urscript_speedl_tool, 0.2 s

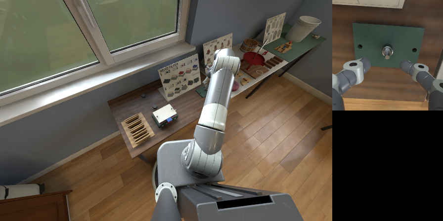R 397 762 746, 0 100 0, 84 0 55, 48, tips 0 -40 176, 30 125 157, 0 31 178, -30 124 157. Base. Camera 1605, 0 86 51, 100 0 0

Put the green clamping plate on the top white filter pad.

speedl(in_tool([0.005, -0.002, 0.014, 0.00, 0.00, 0.06]), a=5)
rq_move(192)
set_thumb([0.000, 0.005, -0.005])
set_index([0.000, -0.014, 0.013])
set_middle([0.000, -0.061, -0.015])
set_ring([0.000, -0.008, 0.005])
set_base([0.000, 0.000, 0.00])
